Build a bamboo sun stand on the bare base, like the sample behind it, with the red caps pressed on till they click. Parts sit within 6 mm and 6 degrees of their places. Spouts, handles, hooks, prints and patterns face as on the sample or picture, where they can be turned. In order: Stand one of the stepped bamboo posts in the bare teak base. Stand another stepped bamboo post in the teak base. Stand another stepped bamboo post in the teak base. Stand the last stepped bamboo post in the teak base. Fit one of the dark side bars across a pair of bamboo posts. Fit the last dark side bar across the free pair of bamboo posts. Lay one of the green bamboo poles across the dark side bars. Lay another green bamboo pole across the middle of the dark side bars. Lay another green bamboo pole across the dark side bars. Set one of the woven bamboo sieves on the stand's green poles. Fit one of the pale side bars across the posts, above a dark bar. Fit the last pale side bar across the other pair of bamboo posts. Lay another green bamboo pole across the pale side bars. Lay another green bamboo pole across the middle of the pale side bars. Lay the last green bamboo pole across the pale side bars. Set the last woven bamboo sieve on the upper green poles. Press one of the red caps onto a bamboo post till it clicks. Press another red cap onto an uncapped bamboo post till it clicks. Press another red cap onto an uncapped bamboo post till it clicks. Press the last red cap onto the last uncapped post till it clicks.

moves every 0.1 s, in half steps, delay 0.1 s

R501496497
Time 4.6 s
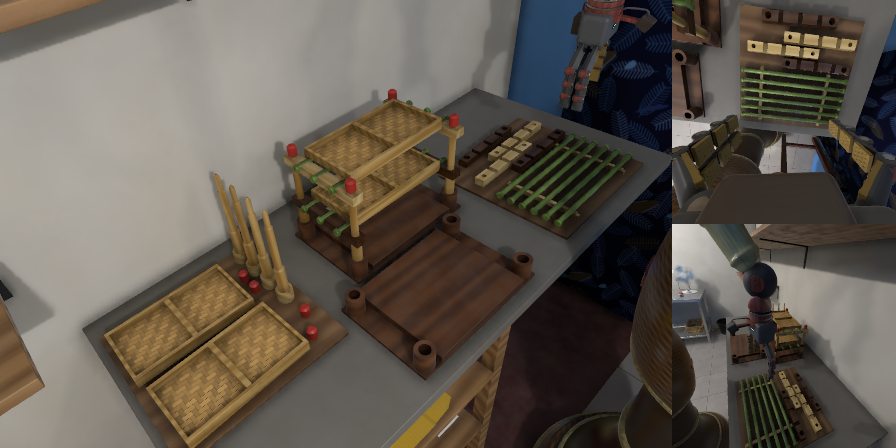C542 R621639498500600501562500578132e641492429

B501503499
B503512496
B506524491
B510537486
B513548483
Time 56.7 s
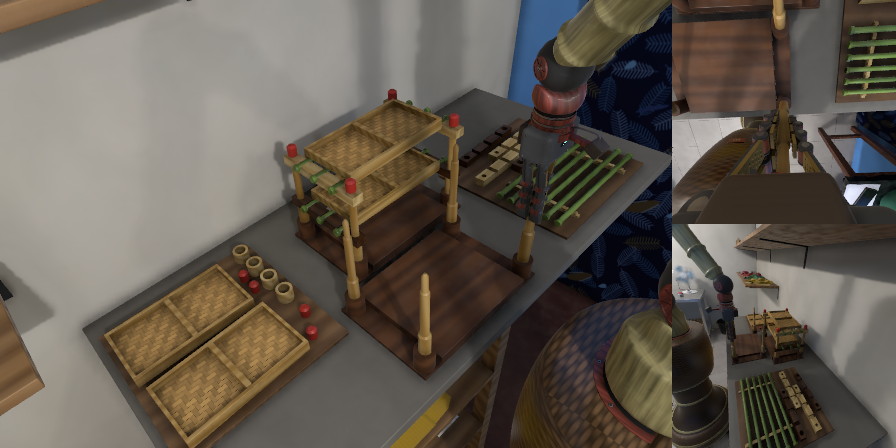C542 R578657428500600501575499566013e593512357

R502532496
R502524496
R502516496
hold
hold
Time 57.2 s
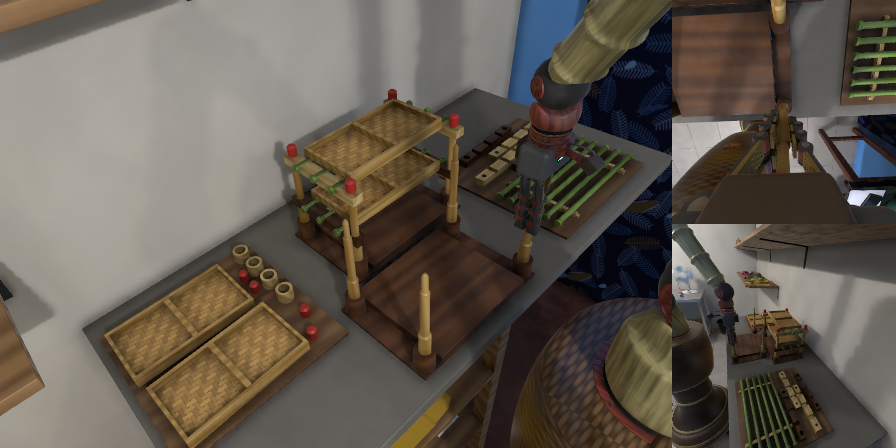C542 R578663428500600501575500566013e592514362

R501498499500500500500
hold
hold
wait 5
R501496499500500500511
hold
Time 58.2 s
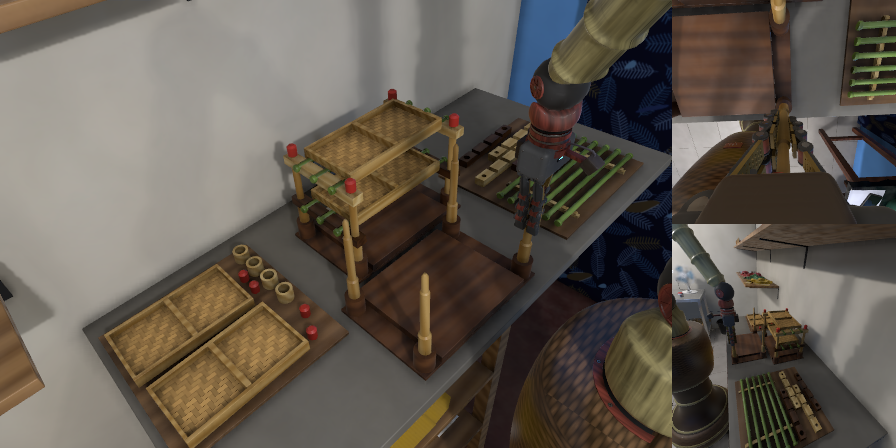C542 R578663428500600501575500566013e592514362

hold
hold
hold
hold
R499498501500500500505
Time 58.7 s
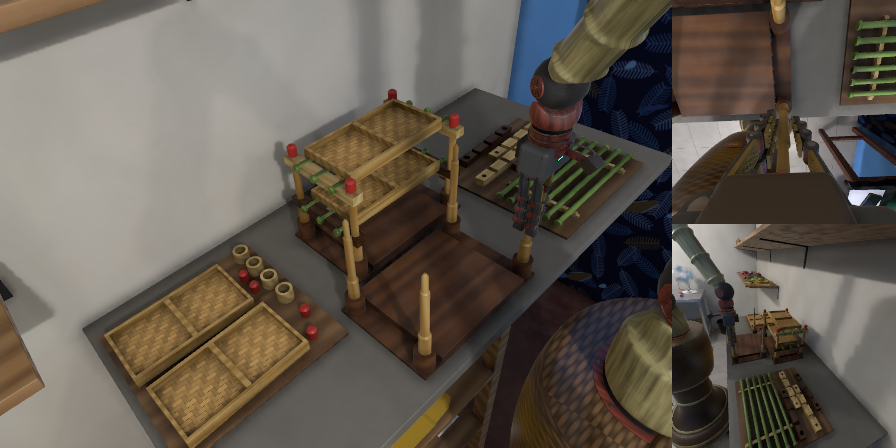C542 R578663428500600501575500566024e592514361

R487500512
R474500528
R460496546501502501500
R457490562501506501500
R466490581499518501500
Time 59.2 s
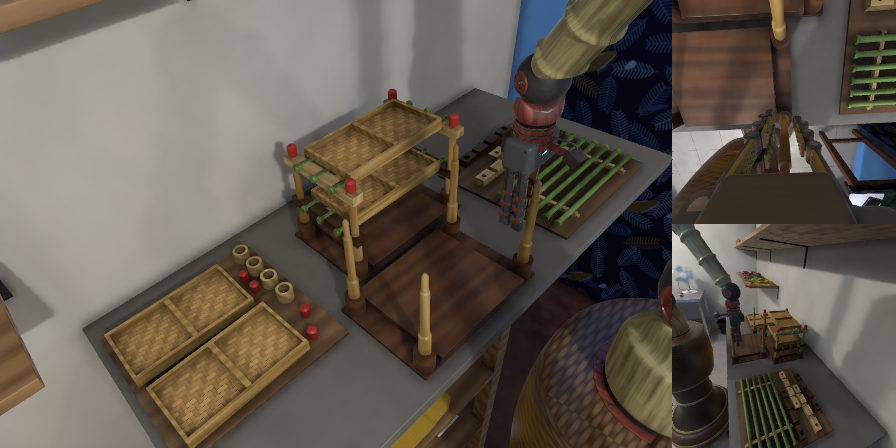C542 R572663435500600501575500566029e590515366

R485496592499530501500
R504502598501538501503
R516506595503540500500
R523508591503542500500
R526508591503542500500
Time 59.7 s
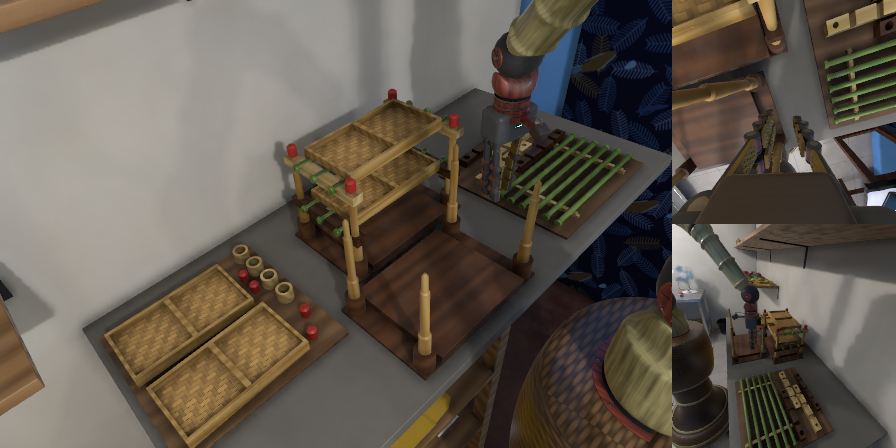C542 R570663458500600500591500542029e587521383

R526510591501540501500
R523510591500540500500
R520512591501542499500
R519512593503542497500
R516514590503540500500
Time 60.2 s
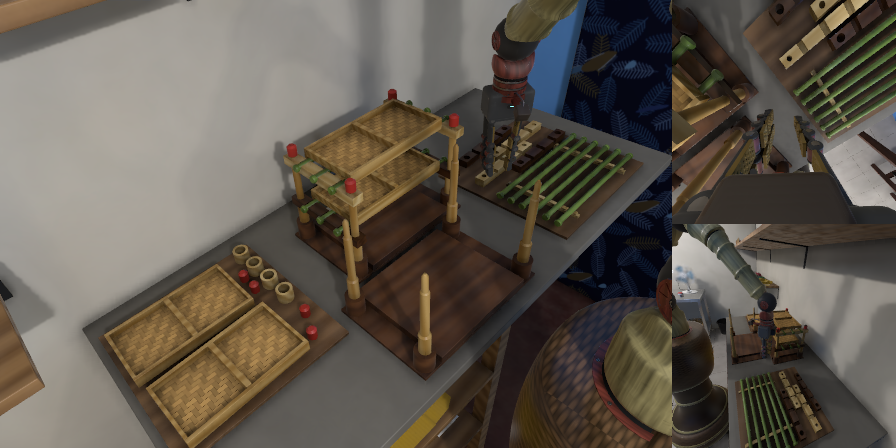C542 R576666482499600500600501508032e588530400

R514512591503540500500
R511512591503542500500
R510514592501542499500
R509516591501540499500
R509516591503540500500
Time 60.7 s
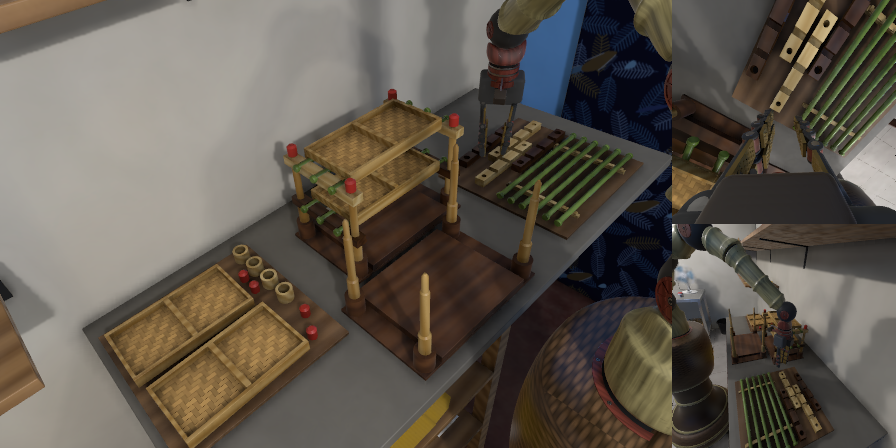C542 R579671506500600499596500472032e589542417

R506518591503540500500
R504518589503542500500
R504524589503540500500
R503528585503540500500
R502536569503534500500
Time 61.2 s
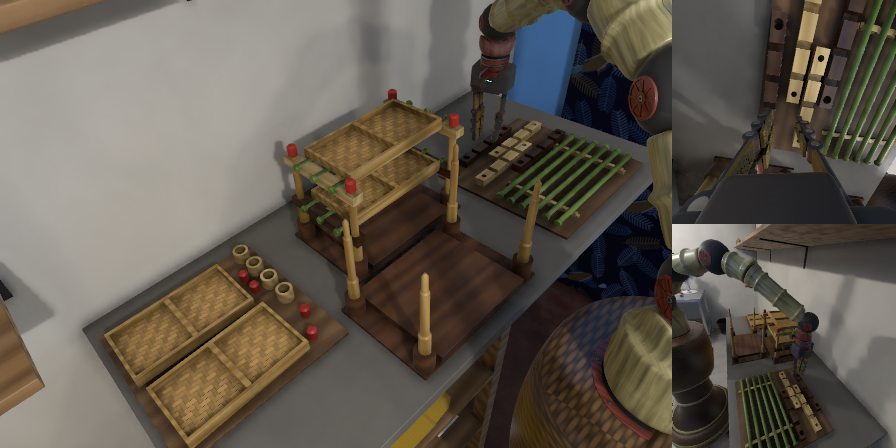C542 R581676529499600500580500441032e589561433

R501540551503526500500
R501540524503514500500
R500532506503506500500
R500518497
hold
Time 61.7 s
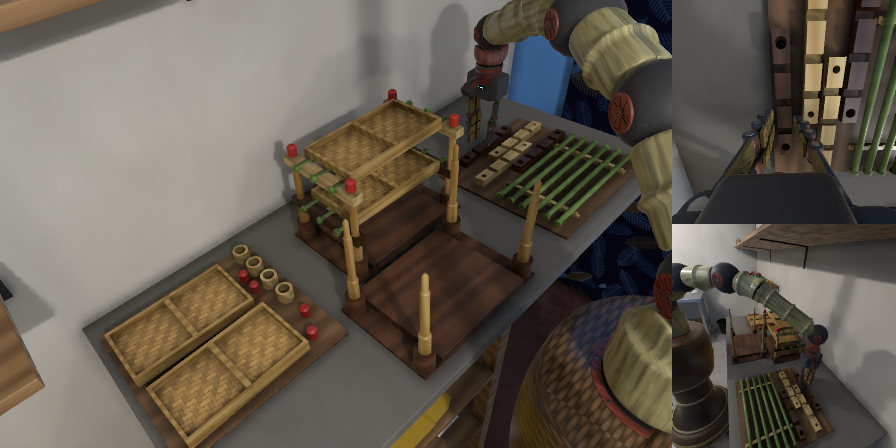C542 R581686539499600500570501428032e589576441

hold
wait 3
R497494494
hold
hold
hold
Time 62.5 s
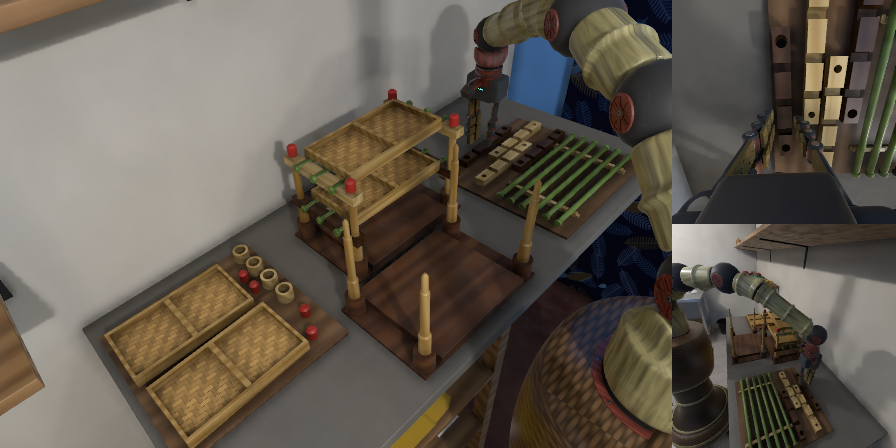C542 R581687539499600501570501428032e589577441

hold
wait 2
R502508496
R504520496501500499500
R504528496
R501520499
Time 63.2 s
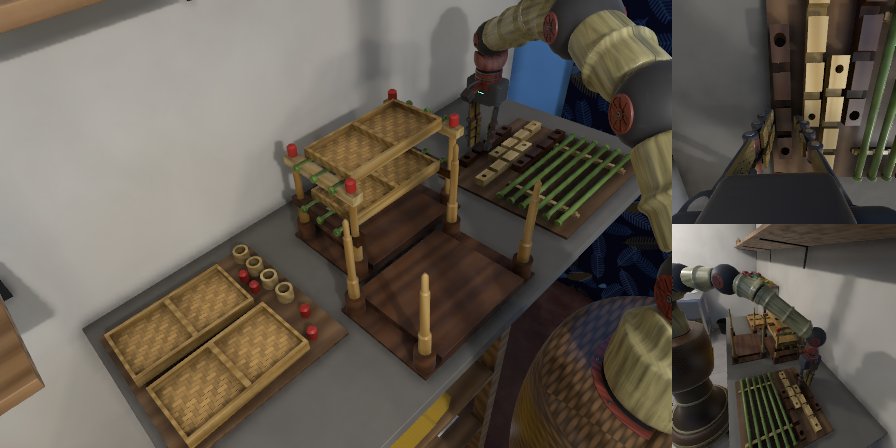C542 R581690538500600501570501428032e589578441

R500510497
R500500497
hold
R500494497500500500479
hold
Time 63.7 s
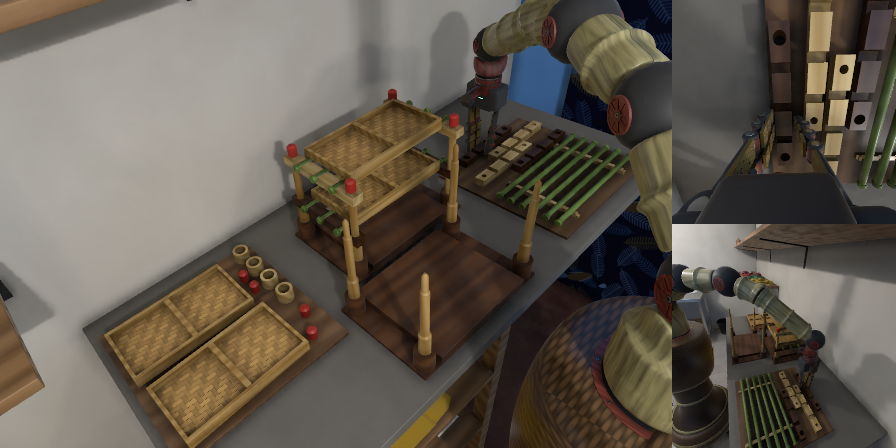C542 R581692539500600501570501428032e589580442

hold
hold
hold
hold
hold
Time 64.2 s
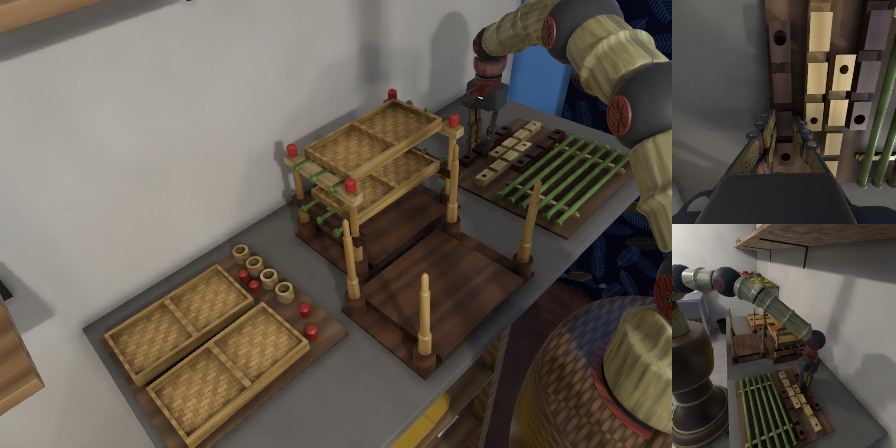C542 R581692539500600501570501428026e589580442

hold
hold
hold
R500492497
R500476497
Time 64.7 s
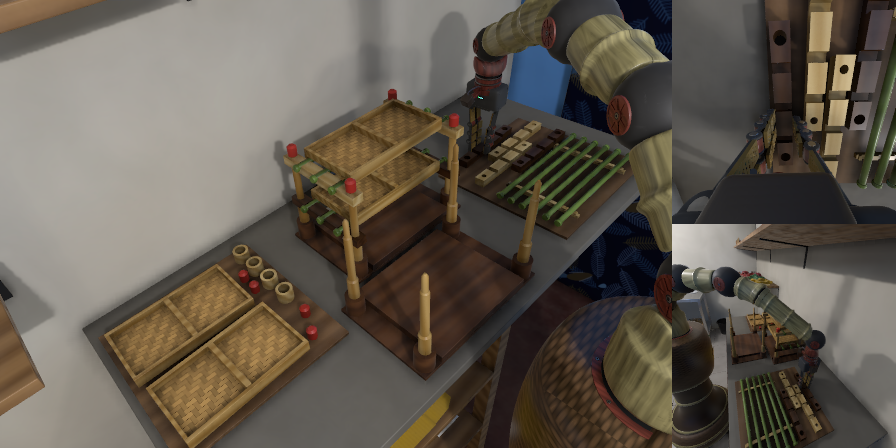C542 R581692539500600501570501428025e589580442

R500456494
R499430487500498500500
R498414474500494500500
R494406453500486500500
R492410428500480500500
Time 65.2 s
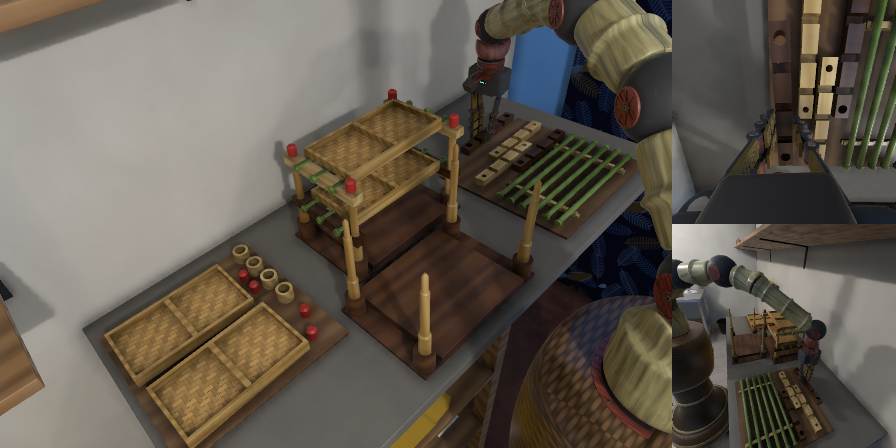C542 R581679536500600501572501430025e589571439

R491420409499476499500
R490428399497474500500
R490436396497474500500
R489440395497472500500
R489442395497472500500
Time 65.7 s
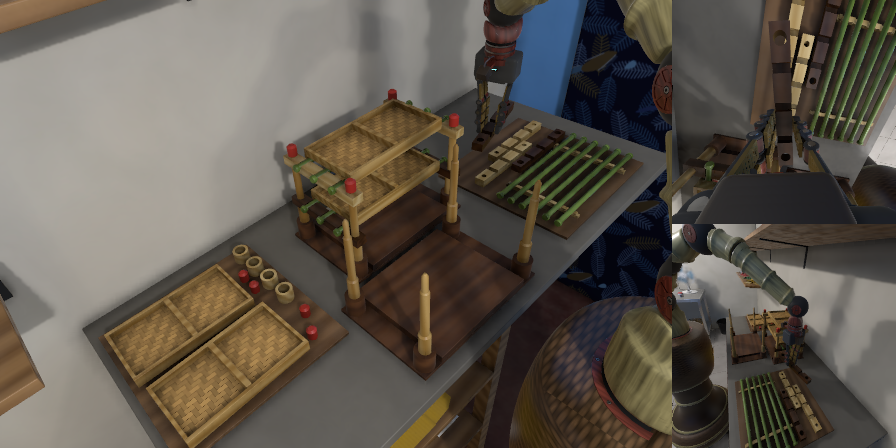C542 R579661513500600502585501447025e589545421

R488442394497472500500
R486442392497472500500
R486442392497472500500
R486444392497474500500
R485444393497474500500
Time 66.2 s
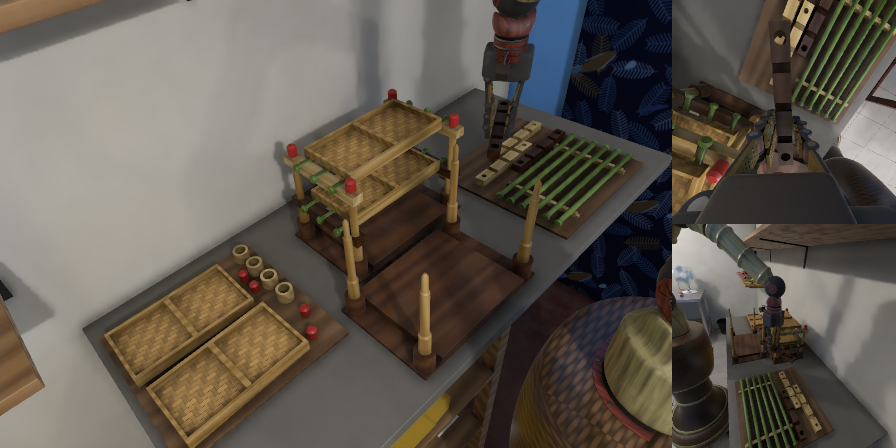C542 R576648487500600502595501469025e589527399

R482446393497472500500
R479446390497470500500
R476448390497472500500
R471448393500472500500
R465452396499470499500
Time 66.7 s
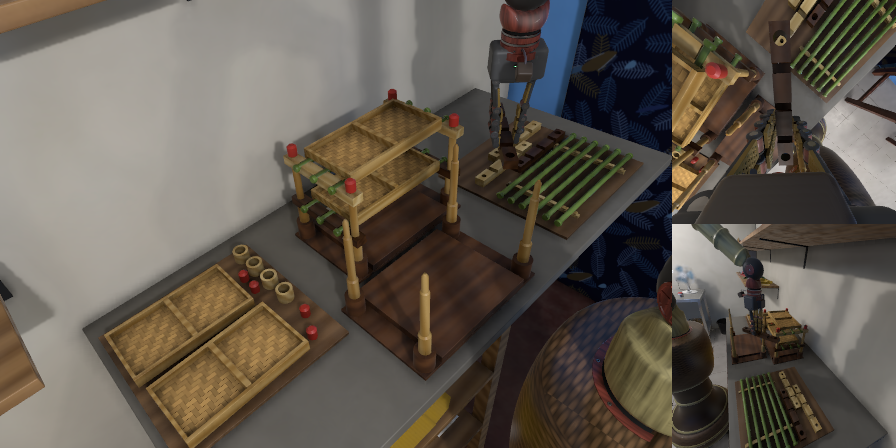C542 R571636460500600501600500492025e590514374

R459454396497468500500
R452460397497468500500
R445464401499468501500
R438472402499466501500
R432480405497466500500
